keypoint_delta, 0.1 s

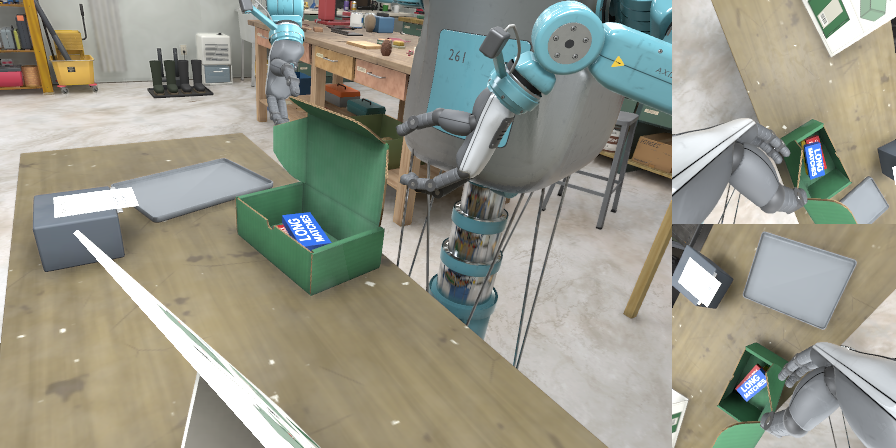R -69 202 823, 33 33 -88, -24 93 26, 50, tips 15 14 124, 22 79 125, 4 79 125. L 110 202 601, -79 33 52, -20 -93 30, 49, tips 15 -15 124, 21 -79 126, 4 -79 125. Base. Camera 404, 3 46 89, 100 -6 0

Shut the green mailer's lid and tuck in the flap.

R506502500493495497495504501t500499500i500500500m500500500 L500501504496497496502506496t500501501i500500500m500499501
